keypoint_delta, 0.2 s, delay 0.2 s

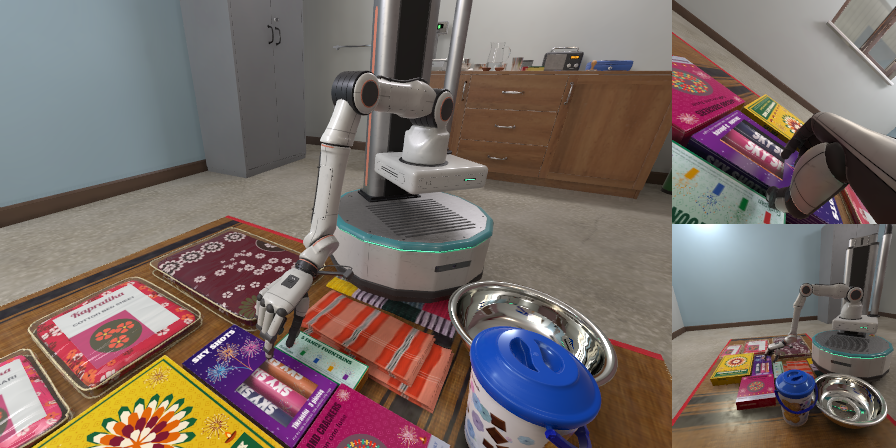R -131 610 571, -18 94 -29, -51 -35 -79, 34, tips 21 28 177, 22 105 178, 9 62 105, -14 57 94, -30 56 85. Camera 709, 1 42 91, 100 -2 0

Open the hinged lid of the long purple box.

R495522488499501501499501501t499500499i500499500m500500501r500500500l501499500
